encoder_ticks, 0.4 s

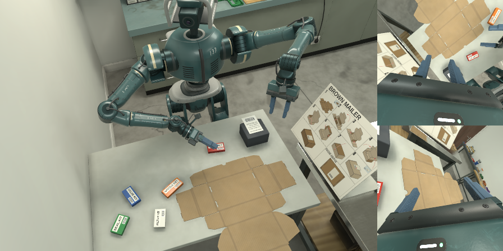R joints 76 53 -108 126 -14 -28 -152, 444 -41 187, 61 71 -36, 57 -8 82, 110. L joints 129 46 -112 94 -66 78 -4, 511 207 397, 26 -18 -95, -74 -67 -8, 43. Torso joints 460. Base. Camera 1217 -277 1284, -64 11 -76, 25 96 -8
2915,2646,816,3485,1890,1728,317,110,3521,2570,773,3118,1296,2931,1999,43,460,0,0,2048

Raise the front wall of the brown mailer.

2997,2583,691,3514,1933,1613,318,110,3521,2570,773,3118,1296,2932,1999,43,460,0,0,2048
